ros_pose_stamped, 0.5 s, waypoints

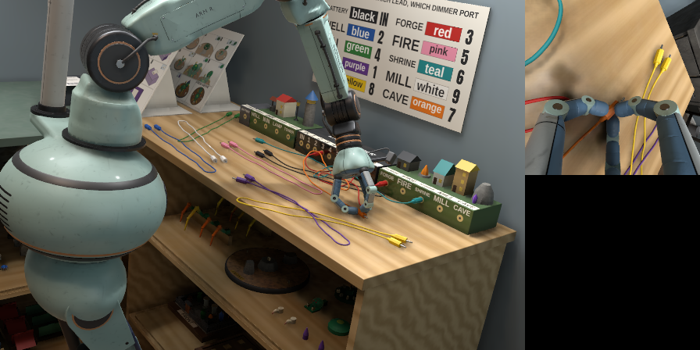R 491 -240 8, -8 -57 -82, -91 -29 29, 11, tips 0 -14 133, 10 6 132, -12 8 133. Base. Camera -437 -1158 539, 54 77 -34, 84 -54 11
pose: {position: {x: 0.4913, y: -0.2399, z: 0.0077}, orientation: {x: 0.793, y: -0.529, z: 0.133, w: 0.272}}
gripper: {position: 0.0110}
thumb: {thumb_x: 0.0000, thumb_y: -0.0144, thumb_z: 0.1326}
index: {index_x: 0.0104, index_y: 0.0058, index_z: 0.1320}
middle: {middle_x: -0.0120, middle_y: 0.0075, middle_z: 0.1331}
base: {forward: 0.0000, left: 0.0000, turn_left: 0.000}

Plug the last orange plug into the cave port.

pose: {position: {x: 0.4910, y: -0.2398, z: 0.0334}, orientation: {x: 0.793, y: -0.529, z: 0.132, w: 0.272}}
gripper: {position: 0.0000}
thumb: {thumb_x: 0.0000, thumb_y: -0.0102, thumb_z: 0.1303}
index: {index_x: 0.0048, index_y: 0.0026, index_z: 0.1295}
middle: {middle_x: -0.0062, middle_y: 0.0036, middle_z: 0.1296}
base: {forward: 0.0002, left: 0.0000, turn_left: 0.000}
